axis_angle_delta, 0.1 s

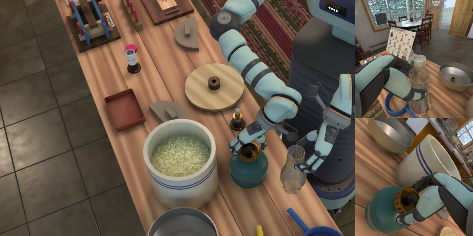R 557 -6 129, 0 0 -100, 80 -60 0, 66, tips 13 0 104, 18 79 105, 3 79 105. L 594 165 314, 41 -49 -77, -76 -65 1, 36, tips 13 -14 105, 17 -63 106, 3 -62 105. Base. Camera 1182 441 1367, -38 -45 -81, -66 74 -10

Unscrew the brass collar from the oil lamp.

right position: -0.1 0.0 0.0; rotation: -0.08 0.04 -1.00 5.3; gripper: 6.7; thumb: 0.0 -0.1 0.0; index: 0.0 0.0 0.0; middle: 0.0 -0.1 0.0
left position: 0.0 -0.1 0.1; gripper: 2.1; thumb: 0.1 -1.2 -0.2; index: 0.0 0.8 -0.1; middle: 0.0 0.4 -0.1
base: 0.0 0.0 0.0
